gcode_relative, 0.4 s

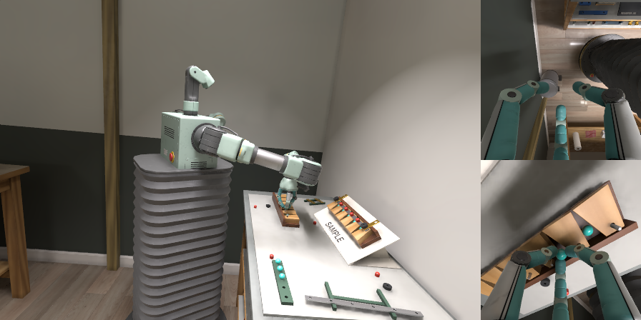R 483 -177 65, 0 0 -100, -99 10 0, 15, tips 0 -15 146, 14 8 146, -13 7 146. L 354 385 197, 0 0 -100, 0 -100 0, 44, tips 0 30 147, 25 -15 146, -26 -15 147. Base. Camera -385 -1098 547, 52 83 -21, 86 -51 9

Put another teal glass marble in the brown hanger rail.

T1 G91 G1 X0.0 Y0.0 Z0.0 A0.0 B0.0 C0.0 S22.5
T1 M100 (thumb) 0.0 -4.9 1.0
T1 M100 (index) 5.8 3.3 1.2
T1 M100 (middle) -5.7 3.4 1.1
T2 G91 G1 X0.0 Y0.0 Z0.0 A0.0 B0.0 C0.0 S43.9
